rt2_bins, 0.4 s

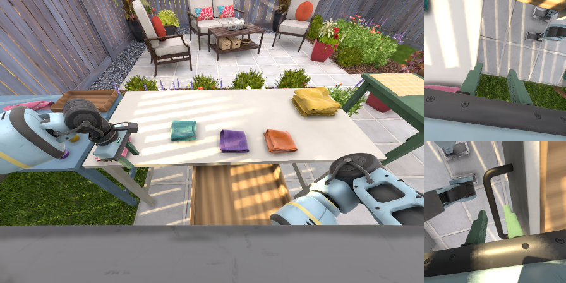R 174 -123 722, 12 2 -99, 99 2 12, 30. L 439 289 912, 0 -17 -99, -100 1 0, 45. Base. Head 0 52. Camera 162 0 1361, 62 0 -78, 0 -100 0

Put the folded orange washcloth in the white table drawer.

0 133 138 167 127 158 128 179 128 128 128 128 128 128 151 128 128 128 128 128
